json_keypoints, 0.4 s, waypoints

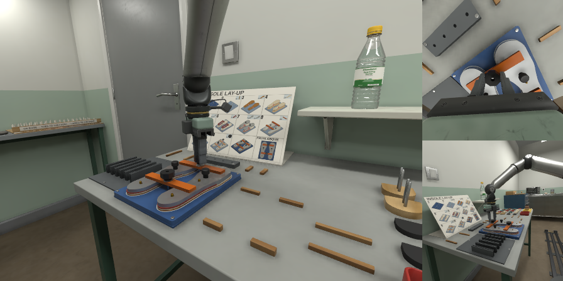R 592 120 48, 0 0 -100, -51 -86 0, 32. Base. Camera 169 -235 222, 78 58 -22, 59 -81 -3
{"arm": {"points": [591.8, 120.2, 167.6, 605.0, 142.7, 47.5, 578.4, 97.6, 47.6]}, "base": [0.0, 0.0, 0.000]}

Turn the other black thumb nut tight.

{"arm": {"points": [591.9, 119.9, 167.8, 600.1, 125.5, 47.8, 583.5, 114.4, 47.8]}, "base": [0.0, 0.1, 0.000]}
